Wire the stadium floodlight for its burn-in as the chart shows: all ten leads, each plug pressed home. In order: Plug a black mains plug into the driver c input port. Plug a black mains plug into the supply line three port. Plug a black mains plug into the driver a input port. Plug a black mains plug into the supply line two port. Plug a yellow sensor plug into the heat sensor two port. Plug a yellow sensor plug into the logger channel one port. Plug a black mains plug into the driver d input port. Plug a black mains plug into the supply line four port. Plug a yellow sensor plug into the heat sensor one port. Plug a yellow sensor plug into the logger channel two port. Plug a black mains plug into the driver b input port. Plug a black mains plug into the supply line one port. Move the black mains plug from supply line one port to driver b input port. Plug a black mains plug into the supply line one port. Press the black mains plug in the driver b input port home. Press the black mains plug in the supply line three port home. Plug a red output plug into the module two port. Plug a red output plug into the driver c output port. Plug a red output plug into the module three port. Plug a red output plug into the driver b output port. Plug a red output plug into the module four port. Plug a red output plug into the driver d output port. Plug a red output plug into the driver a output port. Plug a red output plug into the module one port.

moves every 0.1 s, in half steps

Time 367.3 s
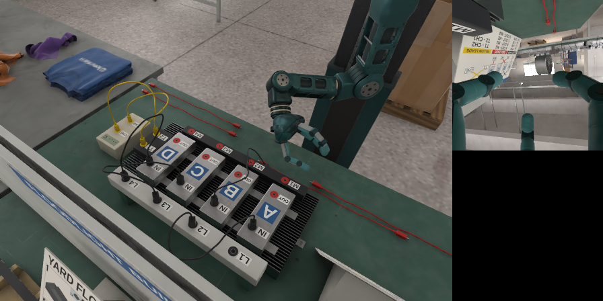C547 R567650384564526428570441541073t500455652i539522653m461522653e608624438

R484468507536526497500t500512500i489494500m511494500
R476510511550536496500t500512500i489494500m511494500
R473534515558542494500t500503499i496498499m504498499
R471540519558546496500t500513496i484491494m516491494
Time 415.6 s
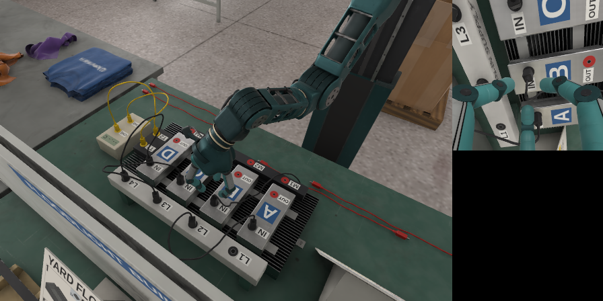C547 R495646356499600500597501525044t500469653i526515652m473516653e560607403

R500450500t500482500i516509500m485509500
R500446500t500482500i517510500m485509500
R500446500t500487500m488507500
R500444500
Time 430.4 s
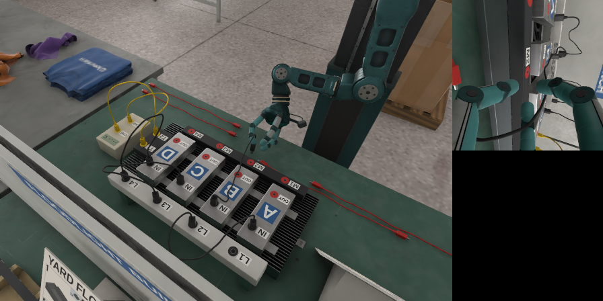C547 R531667412449534421443418502028t500477653i519511653m481511652e610624432

R477516533504518498500t500492500i507504500m493504500
R483522531508514494500t500487500i512507500m488507500
R491526532510508492500t500487500i512507500m488507500
R499526534510502492500
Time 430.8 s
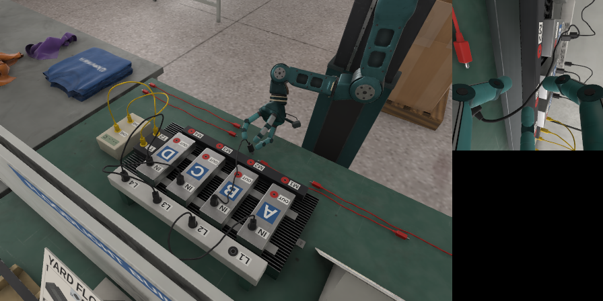C547 R527671419442539428441419503051t500466653i529517653m471517652e608624432

R505520536
R510510538504500498500
R512502541506498504500
R512498541510494508500
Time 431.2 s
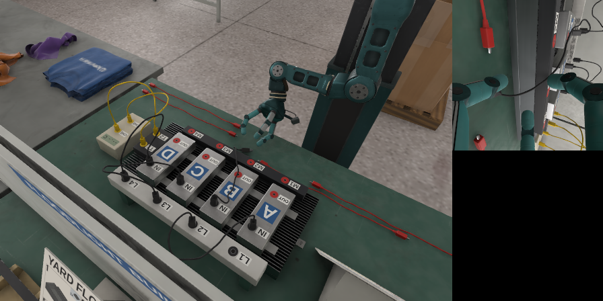C547 R528674427443542430440420500059t500462653i533519653m467519652e605624432

R508496538512492512500
R507494532511492514500
R503496520510494510500
hold
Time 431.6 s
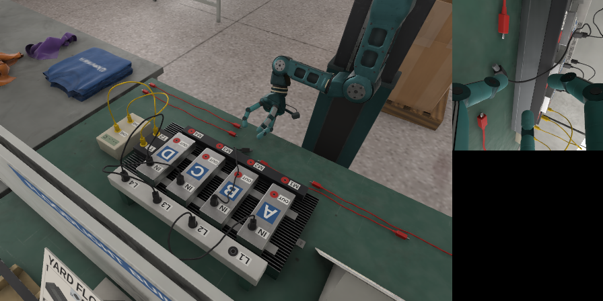C547 R530673434443543430448415491060t500462653i533519653m467519652e605624432

hold
hold
R496502496512488502500t500506500i495497500m505497500
R490504494524476507500t500512500i490494500m510494500
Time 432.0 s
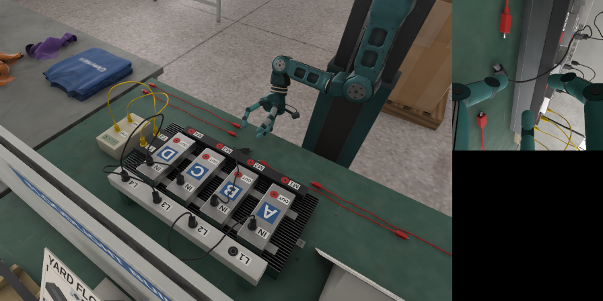C547 R530673434445545429449415486058t500463653i532519653m467519652e605624432

R484506489536464509500t500504499i496497499m504498499
R484508487544458512500t500511496i486492495m514492495
R483506485547454514500t500503500i497498500m503499500
R483506485547452516500t500504499i496497499m504498499
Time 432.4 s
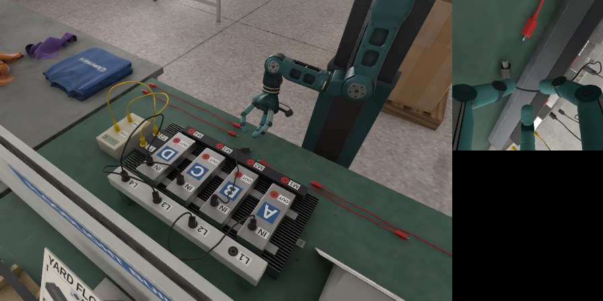C547 R527675431461561431465421449032t500475651i521512650m479512650e604624435

R483506485547452516500t500510497i488493496m511493496
R485508485545454514500t500501500i499500500m501500500
R488508488540460512500t500507498i491495497m509495497
R490508490534468511500t500493503i508505504m493504504
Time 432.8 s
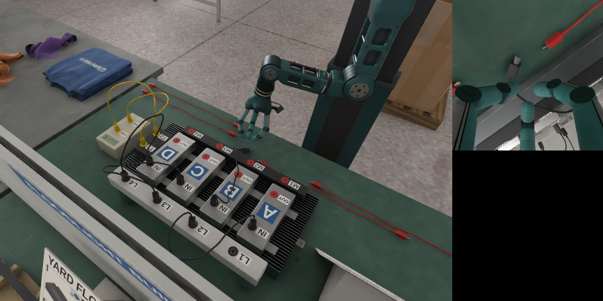C547 R524677429475578443495440420023t500479650i516509650m483510649e603624436

R492514490522478509500t500495502
R496520492512488504500
R498514496
R498506498502498500500
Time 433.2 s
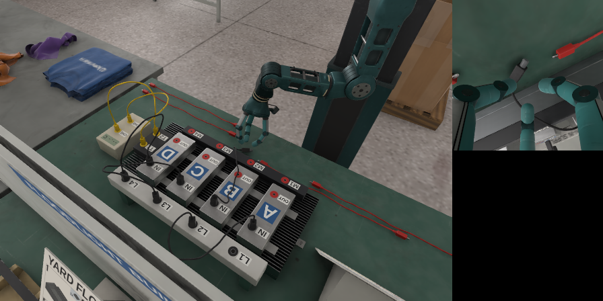C547 R523680427478583449506449414034t500474652i522513653m478513652e603624437

R500500500
R500500500500500500500
R500502500
R500518496
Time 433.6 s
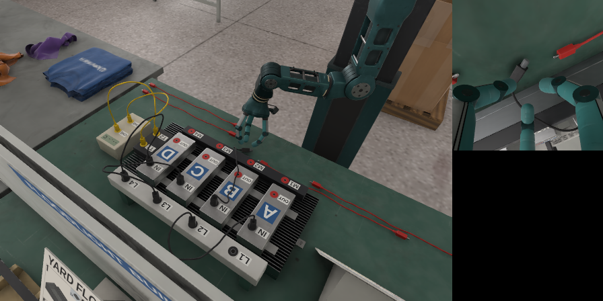C547 R523681427478583450507450414035t500474652i523513653m478513653e603624437

R498534494500500502500
R496540494
R498536494
R498522496
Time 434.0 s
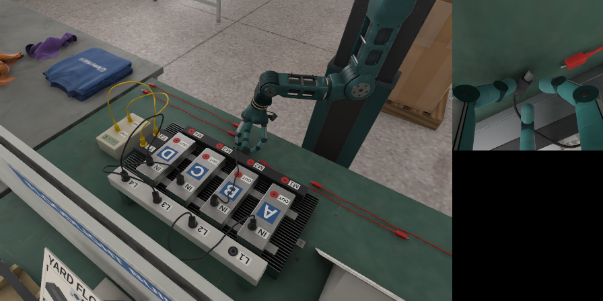C547 R522688426477583449507450414035t500474652i523513653m478513653e603624437

hold
Rt500498501
Rt500500501i497498500m503499500
Rt500502501i495497500m504497500
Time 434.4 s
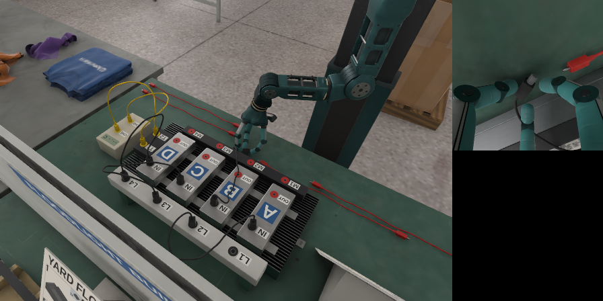C547 R522689426477583450507450414034t500476651i523513653m478513653e602624437

Rt500502501
Rt500503501i495497500m505497500
Rt500503501i495497500m505497500
Rt500504501i495497500
